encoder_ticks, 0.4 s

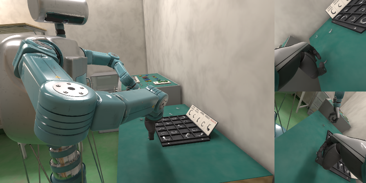R joints 65 59 -76 110 92 -51 -41, 424 -183 34, 0 0 -100, 14 99 0, 0, tips 18 38 106, 19 52 108, 6 45 66. L joints 89 56 -113 125 25 -65 94, 460 229 19, 0 0 -100, -100 -4 0, 5, tips 18 -32 107, 18 -62 108, 6 -43 74. Torso joints 259. Base. Camera 338 -770 372, 7 97 -23, 99 -10 -8
2788,2719,1183,3305,3092,1470,1580,0,18,38,106,19,52,108,6,45,66,3059,2687,757,3467,2331,1310,3117,5,18,-32,107,18,-62,108,6,-43,74,259,0,0,2048

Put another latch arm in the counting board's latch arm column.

2840,2525,1187,3135,3049,1432,1649,1,18,41,105,19,50,106,6,44,67,3026,2671,755,3442,2298,1320,3133,5,18,-32,107,18,-62,108,6,-43,73,259,0,0,2048
